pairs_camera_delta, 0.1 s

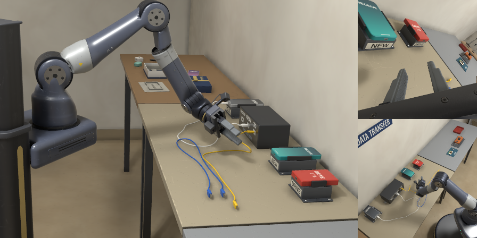R 189 59 1752, 63 53 -57, -19 -60 -78, 38. Base. Camera 696, 5 -95 -31

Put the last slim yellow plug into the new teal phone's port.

position x=-7 y=+22 z=-55 rotation rx=+8.0 ry=+13.3 rz=-2.5 grip=+1 | base forward=+0 left=+0 turn_left=+0.0
